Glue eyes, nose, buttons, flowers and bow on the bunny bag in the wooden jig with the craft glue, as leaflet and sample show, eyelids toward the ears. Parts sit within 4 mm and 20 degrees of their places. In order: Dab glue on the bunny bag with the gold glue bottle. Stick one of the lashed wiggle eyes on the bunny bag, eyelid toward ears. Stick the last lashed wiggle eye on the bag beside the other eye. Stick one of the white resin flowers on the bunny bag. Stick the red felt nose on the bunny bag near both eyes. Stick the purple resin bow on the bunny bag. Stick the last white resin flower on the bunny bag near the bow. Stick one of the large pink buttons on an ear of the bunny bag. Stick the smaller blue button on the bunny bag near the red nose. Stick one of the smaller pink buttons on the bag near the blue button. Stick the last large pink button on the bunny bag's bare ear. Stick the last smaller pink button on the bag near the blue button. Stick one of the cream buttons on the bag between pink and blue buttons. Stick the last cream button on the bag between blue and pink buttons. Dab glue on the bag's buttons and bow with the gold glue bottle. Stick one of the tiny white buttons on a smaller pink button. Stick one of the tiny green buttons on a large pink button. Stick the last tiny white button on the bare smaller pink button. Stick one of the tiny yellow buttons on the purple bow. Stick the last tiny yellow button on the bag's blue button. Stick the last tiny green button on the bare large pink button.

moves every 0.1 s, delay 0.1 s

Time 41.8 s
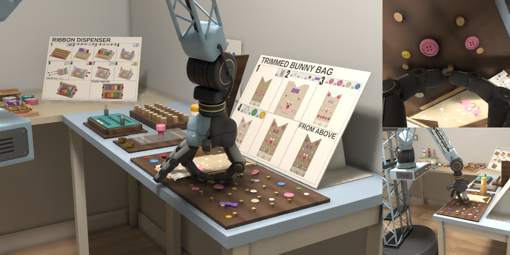C515 R518605523502599515403498522007t500484657i530624657m500514660r470624657e476441461

Rt500501500i500494505m500498499r500494505
Ri500495504r500495504
hold
R500500500i500498502r500497503
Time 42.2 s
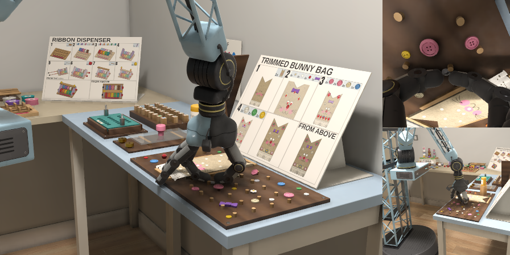C515 R518605523502599516403498522007t500484657i530618662m500514660r470620661e476441461

R500496500500499500500
R500491500500501500500
R500482501500509500500i500499501r500499501
R499476504500518500500m500499500r500501499
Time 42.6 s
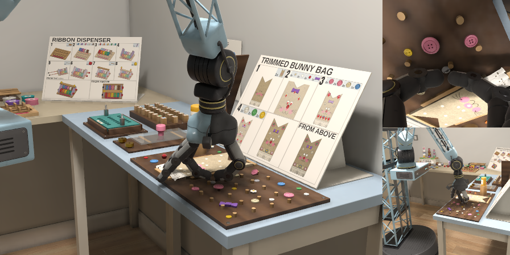C515 R518601523502599516404498527005t500485657i530617663m500512659r470618663e473439461

R498481506500526500500i500508493m500500501r500507494
R499492504500520500500t500504500i500508493m500496501r500507494
Rt500505500
Rm500495500
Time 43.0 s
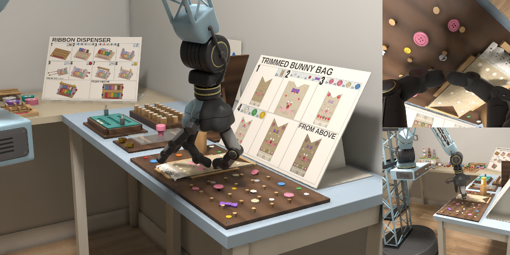C515 R518596525506599515414498550000t500487658i530624657m500510660r470624658e467433468

Rt500504500
Rt500500499i500498502m500498499r500499500
Rt500500499i500496504m500497498r500498502
Rt500500499i500494505r500497502
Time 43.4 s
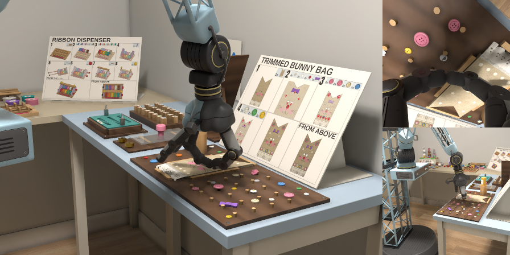C515 R518596525506599515413498550000t500488658i530623658m500509660r470623658e467433467

R503499499i500496503m500498499r500496503
R513498497499499498500t500498500i500499500m500502500r500498501
R526498494498497496500t500494500i500504496m500507500r500503498
R538499492497495494500t500493501i500506495m500509500r500505496
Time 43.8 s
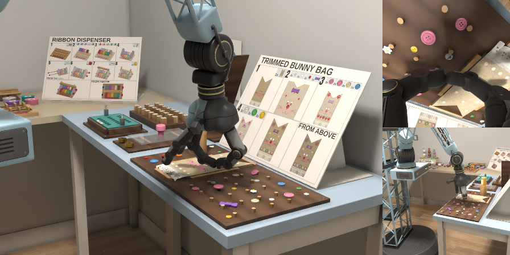C515 R523595523509599513412501548001t500486658i530620660m500510660r470621660e468434467

R546500490497494492500t500494500
R549500490497493491500
R546500491497494492500t500498500r500503498
R537500492498495493500
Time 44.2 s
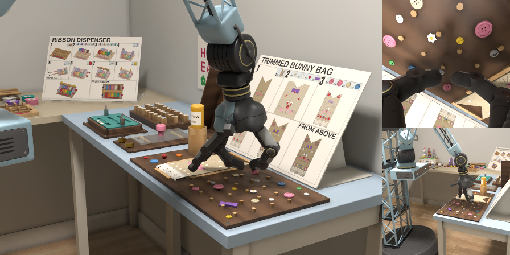C515 R543595519518598510409512540013t500481658i530625656m500517660r470622659e473438468

R526500494499497495500r500502498
R513500497
hold
R499500501500500499500
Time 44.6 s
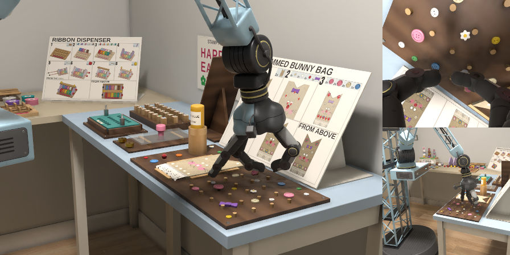C515 R550596517521597510409516537014t500480658i530625656m500517660r470625657e475440467

R499499500
R500500500
R500503499
R499505499500500499500
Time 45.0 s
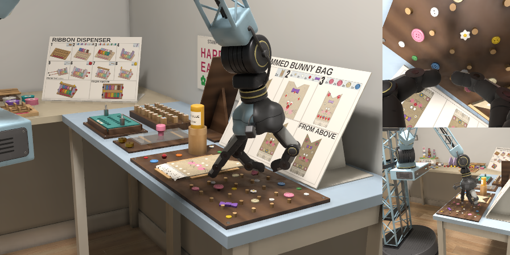C515 R550596517522597510409517537014t500480658i530625656m500517660r470625657e475440468

R499505499
R500504500
R500504501
R500503501
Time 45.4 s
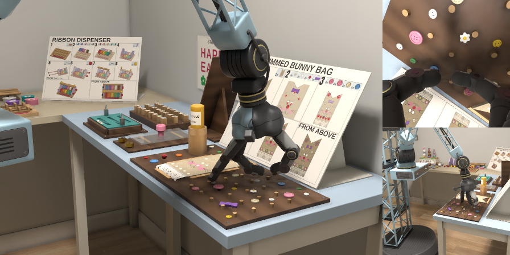C515 R550598517523597510409518537014t500480658i530625656m500517660r470625657e476440469

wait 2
Ri500499501
hold
R500501503
R501501506
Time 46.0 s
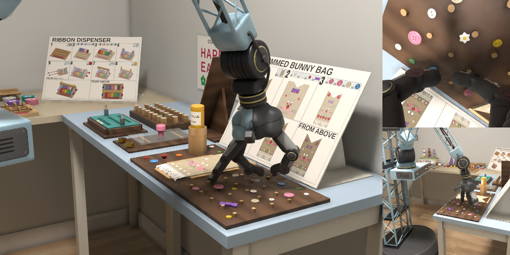C515 R550598518522597510409517537014t500480658i530625657m500517660r470625657e476440469

R502501509
R502500509
R501500508
R501499506
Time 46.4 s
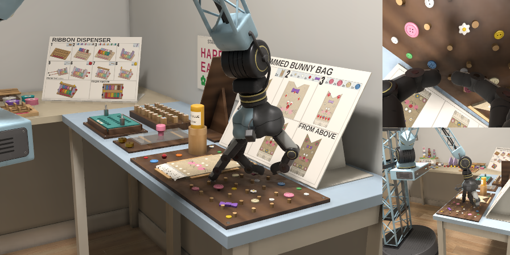C515 R550598521522597510409517537014t500480658i530625656m500517660r470625657e477441471

R501498504
R501495501
R500491500
R500490500
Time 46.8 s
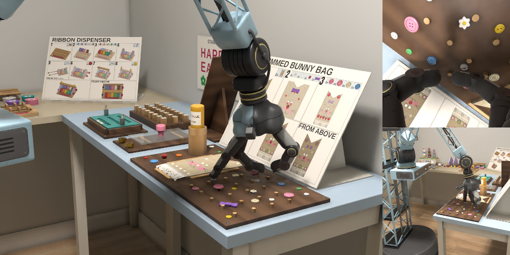C515 R551596522523597510409517537014t500480658i530625657m500517660r470625657e476440472

R500493500
hold
hold
R495500501499511501500
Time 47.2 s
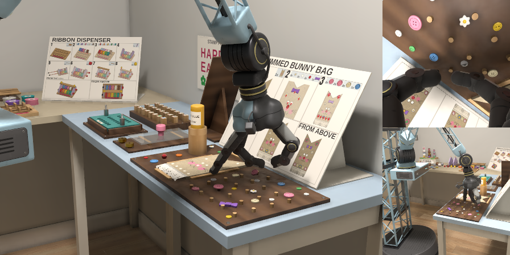C515 R551595522523597510409518537014t500480658i530624657m500517660r470625657e475439471

R489500502499523503500
R484500505499532504500
R482500503499538504500
R481500503500542504500
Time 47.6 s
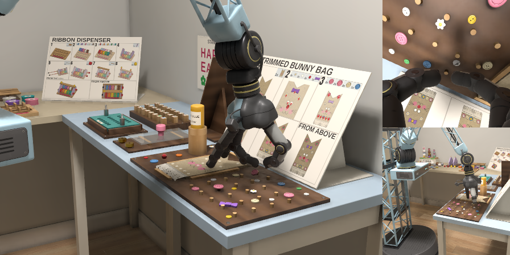C515 R545595523520598500432514572014t500480658i530624657m500517660r470625657e471435486

R480500504500544505500
R480500503501546505500
R480500503502546505500
R478500503503546504500
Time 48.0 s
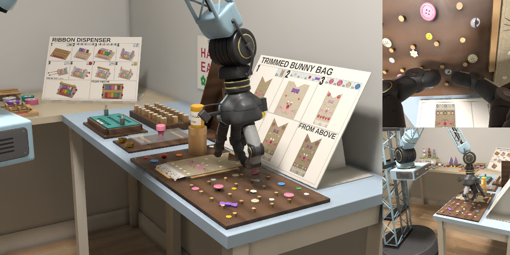C515 R536595524511599492490509599014t500480658i530624657m500517660r470625657e467434499

R479500502504546503500
R479501503504546503500
R479501503505546502500
R479502502505546501500
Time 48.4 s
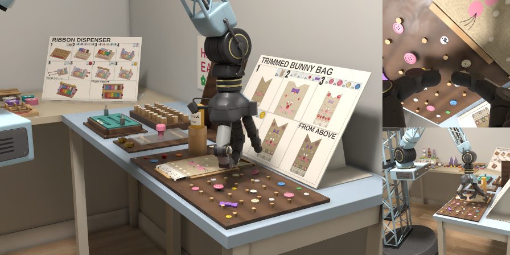C515 R527595526502600494555504584014t500480658i530624657m500517660r470625657e463432504

R478503501505545501500
R483509502504536500500
R489516501503523500500
R494515500502511500500
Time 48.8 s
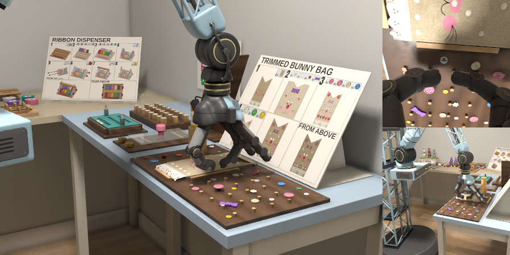C515 R520599527501600499589500545014t500480658i530624657m500517660r470625657e461432508

R498507499501504500500
hold
hold
R500491500500508500500
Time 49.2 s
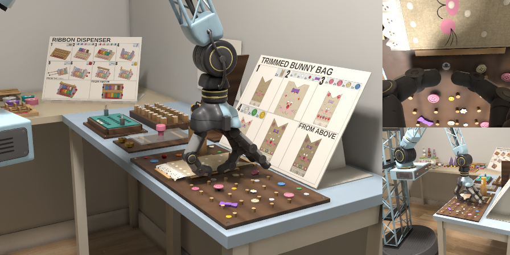C515 R519601527501600500591500542014t500480658i530624657m500517660r470625657e462433508

R500482500500519500500
R499484501500533500500
R499493500500544500500
R500498500500550500500
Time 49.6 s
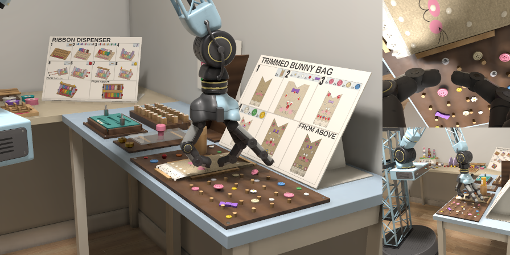C515 R519596527500600500600500498014t500480658i530624657m500517660r470625657e456430513

R500499501500550499500
R500499501500550499500
R499500500500550500500e492504521
R499500500500550500500
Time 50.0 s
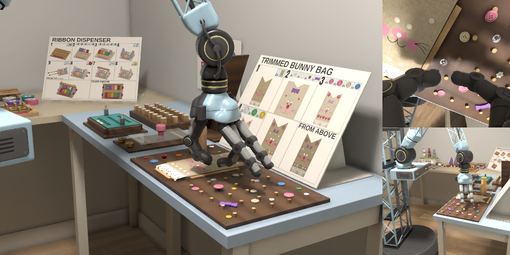C515 R519595527500600500572500431014t500480658i530624657m500517660r470625657e453431522

R499500500500550499500
R499500501500550499500
R499500500500550499500
R500500500500550499500
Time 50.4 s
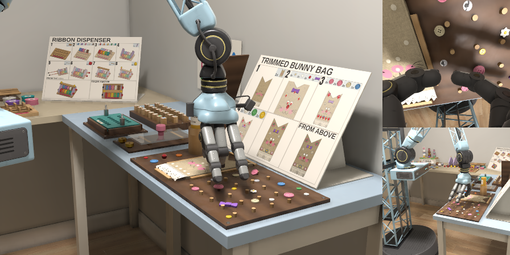C515 R518595527500600500507500400014t500480658i530624657m500517660r470625657e449434532

R500500501500549499500
R499502501500549500500
R499505500500548500500
R499512500500537499500
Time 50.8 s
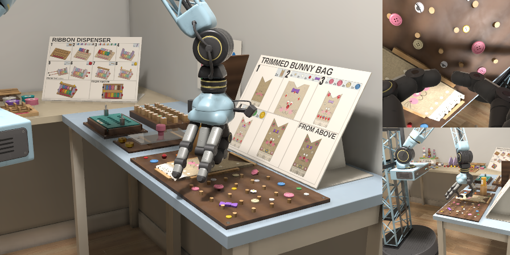C515 R518596528500600500439500421014t500480658i530624657m500517660r470625657e445439543

R499516499500523499500
R500512499500511500500
hold
R500500500
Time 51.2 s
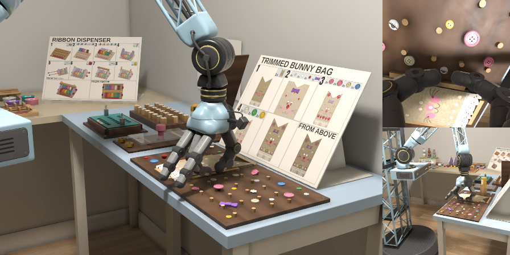C515 R518601528500600500423500437014t500480658i530624657m500517660r470625657e447442547

hold
R500501501
R500502502
R500504503
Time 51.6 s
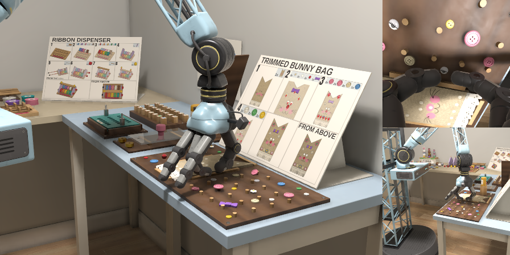C515 R518601528500600500423500436014t500480658i530624657m500517660r470625657e447443547

R500506503
R500506501
R500506500
R500506500
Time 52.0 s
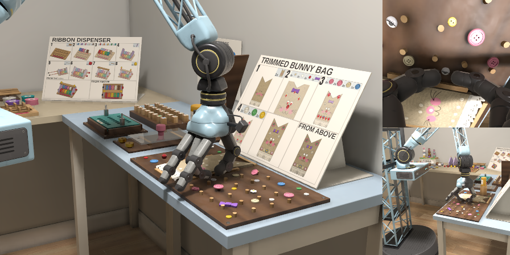C515 R518604529500600500423500436014t500480658i530624657m500517660r470625657e448444548

R500505500
R500503500
hold
hold
Rt500504500m500496500
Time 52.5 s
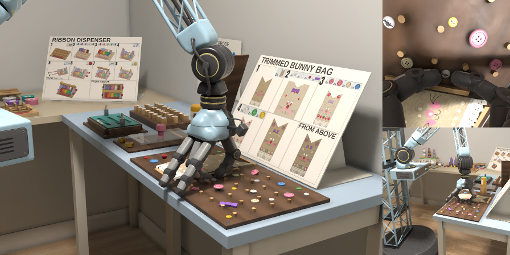C515 R518605529500600500423500436014t500480658i530624657m500517660r470625657e449445548

Rt500505500m500495500
Rm500495500
Rt500504500m500495500
Rt500499500m500499500
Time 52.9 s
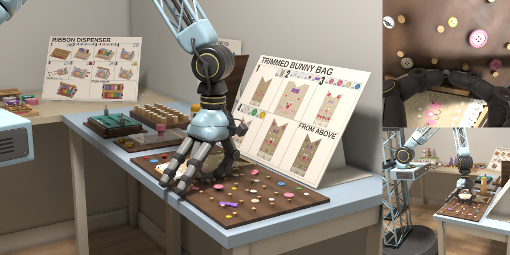C515 R518605529500600500423500436006t500484658i530624657m500513661r470625657e449445548

Rt500500499i500498502m500498499r500498502
Ri500496504r500495504
Rt500501499m500497499
Rm500498499r500496503
Rr500497502
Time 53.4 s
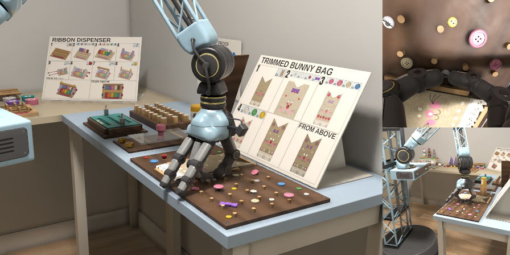C515 R518605529500600500423500436006t500483658i530621661m500513660r470619661e449445548

hold
R500498500
R500494500
R500487501500497500500
R500478504500491500500r500499501
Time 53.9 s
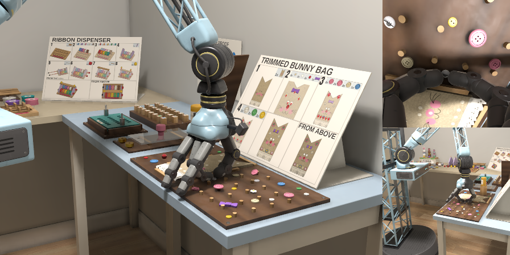C515 R518603529500600500423500436006t500483658i530621661m500513660r470617663e447443547

R499478509500480500500
R498485516499467500500
R497493519499458501500
R497497521500455501500
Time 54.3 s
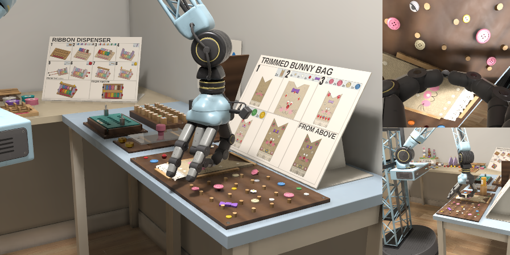C515 R517596534501600499451500413006t500483658i530621661m500513660r470616664e443438543

R497499520500455501500
R497500520500456501500
R497501521500456501500
R497501520501456501500
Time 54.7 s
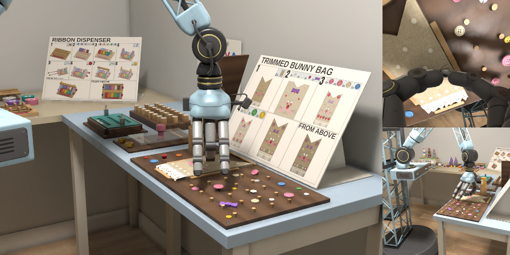C515 R516595542500600499515499401006t500483658i530621661m500513660r470616664e445435538

R497503518501460500500
R497507515500467500500
R498511510500478500500
R499514505
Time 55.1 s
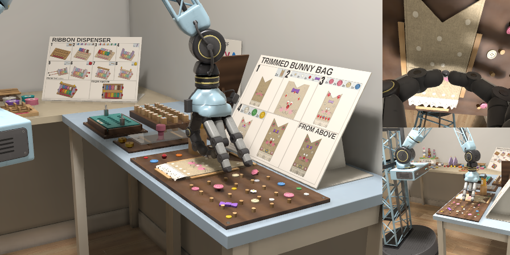C515 R515598549500600500564499423006t500483658i530621661m500513660r470616664e448436536

R500511501500498500500
hold
R500501500
hold
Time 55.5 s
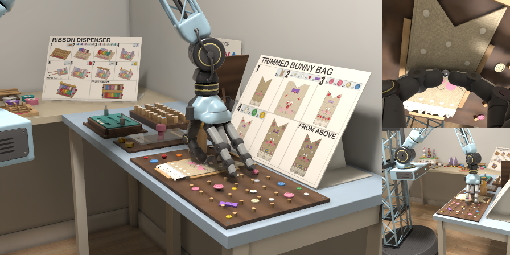C515 R515601550500600499568499427006t500483658i530621661m500513660r470616664e450437536

hold
R500501499
R500503498501501500500
R500504498
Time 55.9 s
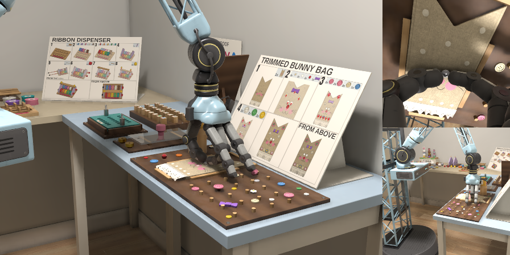C515 R515602549500600500567500426006t500483658i530621661m500513660r470616664e450437536

R500503499
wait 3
Rt500501500
Rm500499500
Rt500499500m500501500
